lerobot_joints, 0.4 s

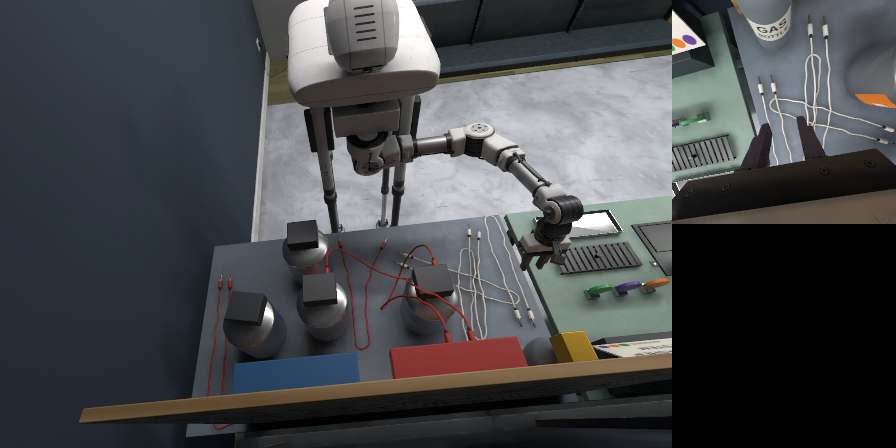R joints -93 94 79 85 -95 -89 7, 649 436 1006, 22 -1 -98, -1 -100 0, 36. Torso joints 639. Base. Camera 1007 -96 1910, -54 -3 -84, 8 99 -9
{"j1.pos": -93.0, "j2.pos": 93.8, "j3.pos": 78.6, "j4.pos": 85.3, "j5.pos": -94.8, "j6.pos": -89.3, "j7.pos": 7.5, "grip.pos": 32, "t1.pos": 638.8, "forward.pos": 0.0, "left.pos": 0.0, "turn_left.pos": 0.0}

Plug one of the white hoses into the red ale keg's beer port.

{"j1.pos": -87.9, "j2.pos": 85.3, "j3.pos": 82.6, "j4.pos": 76.5, "j5.pos": -87.3, "j6.pos": -79.7, "j7.pos": 12.8, "grip.pos": 32, "t1.pos": 642.1, "forward.pos": -0.1, "left.pos": -0.2, "turn_left.pos": 0.0}
